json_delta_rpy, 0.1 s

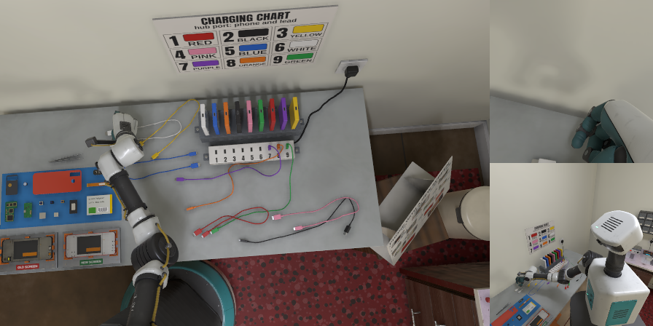R 599 -464 865, 35 33 -88, 68 -73 0, 12, tips 17 28 106, 17 66 107, 6 43 74, -10 40 66, -21 39 60. Base. Camera 48 -548 2091, 12 -11 -99, -72 -70 -1

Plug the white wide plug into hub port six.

{"arm": {"position": {"x": 4.0, "y": 2.7, "z": -10.4}, "rotation": {"roll": 0.5, "pitch": 0.8, "yaw": -0.4}}}
